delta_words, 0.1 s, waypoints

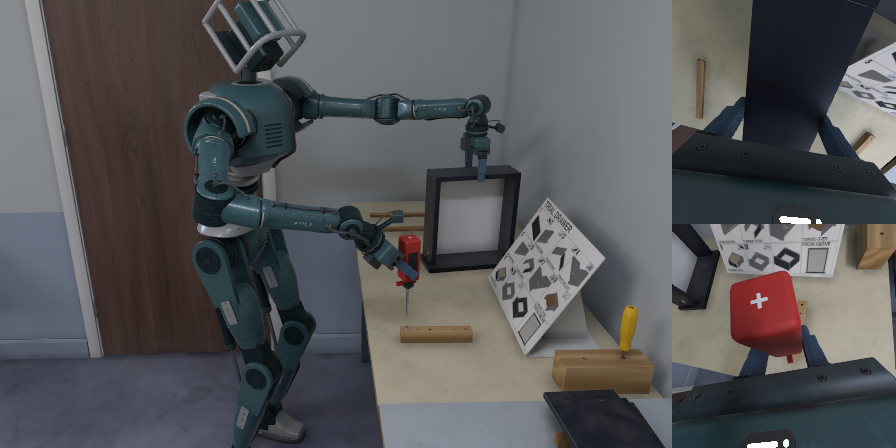R 167 628 1300, 68 69 27, 35 1 -94, 42. L 426 531 1780, 3 100 0, 16 -1 -99, 95. Base. Camera 829, 0 36 93, 100 1 0

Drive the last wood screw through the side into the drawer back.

R down 11 near 1 tipaway 0 close 10 L left 2 down 1 near 1 tipleft 1 close 10 B500500500
